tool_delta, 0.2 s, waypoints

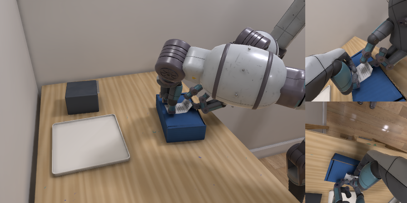R 131 437 756, -94 33 -7, 34 91 -22, 2, tips 21 41 153, 24 72 153, 9 54 93. L 60 467 751, -1 100 2, 13 2 -99, 0, tips 24 -46 133, 27 -71 135, 8 -54 93. Base. Camera 1321, 0 50 86, 100 -1 0

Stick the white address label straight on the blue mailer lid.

R499506502500500500510t500500500i497521503m500500500 L499502505500500500500t500501501i499497502m500500500 B500500500
